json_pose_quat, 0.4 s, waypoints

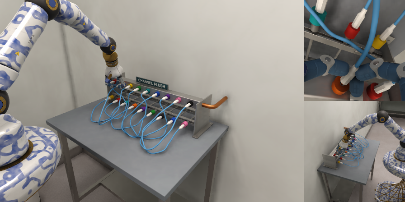R 656 159 127, 32 20 -93, 0 98 21, 8, tips 0 -16 133, 7 6 130, -8 8 132. Base. Camera -45 -648 511, 71 57 -41, 63 -78 0
{"arm": {"position": [0.656, 0.159, 0.127], "rotation": [0.162, 0.019, 0.981, 0.103], "gripper": 0.008, "thumb": [0.000, -0.016, 0.133], "index": [0.007, 0.006, 0.130], "middle": [-0.008, 0.008, 0.132]}, "base": [0.000, 0.000, 0.000]}

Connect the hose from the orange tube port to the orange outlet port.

{"arm": {"position": [0.667, 0.159, 0.130], "rotation": [0.166, 0.019, 0.980, 0.104], "gripper": 0.000, "thumb": [0.000, 0.003, 0.119], "index": [-0.011, -0.006, 0.111], "middle": [0.010, -0.008, 0.111]}}
